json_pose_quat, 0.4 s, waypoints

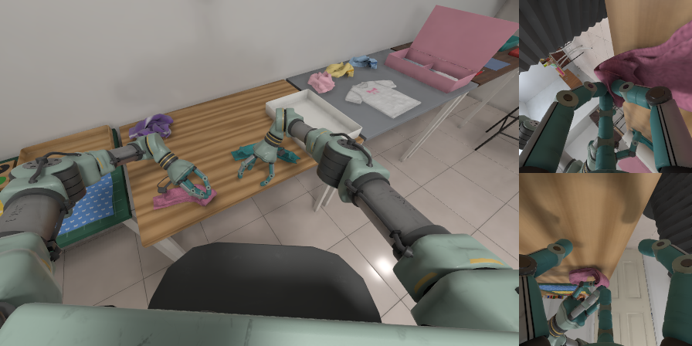R 554 58 836, -34 46 -82, -94 -18 29, 89, tips 0 -53 147, 46 26 146, -46 26 147. L 459 212 840, -39 -73 -56, 27 49 -83, 5, tips 0 17 146, 7 -3 147, -6 -3 147. Base. Head 3 52. Camera 103 6 1426, 62 3 -79, 5 -100 0
{"right": {"position": [0.554, 0.058, 0.836], "rotation": [0.059, -0.709, 0.638, 0.295], "gripper": 0.089, "thumb": [0.000, -0.053, 0.147], "index": [0.046, 0.026, 0.146], "middle": [-0.046, 0.026, 0.147]}, "left": {"position": [0.459, 0.212, 0.840], "rotation": [0.115, -0.217, -0.856, 0.455], "gripper": 0.005, "thumb": [0.000, 0.017, 0.146], "index": [0.007, -0.003, 0.147], "middle": [-0.006, -0.003, 0.147]}, "base": [0.000, 0.000, 0.000], "head": [0.049, 0.900]}

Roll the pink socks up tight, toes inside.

{"right": {"position": [0.554, 0.058, 0.837], "rotation": [0.060, -0.709, 0.638, 0.295], "gripper": 0.090, "index": [0.046, 0.027, 0.146], "middle": [-0.046, 0.027, 0.147]}, "left": {"position": [0.469, 0.230, 0.850], "rotation": [0.120, -0.214, -0.849, 0.468], "gripper": 0.001, "thumb": [0.000, 0.015, 0.145], "index": [0.003, -0.001, 0.145], "middle": [-0.002, -0.001, 0.145]}}
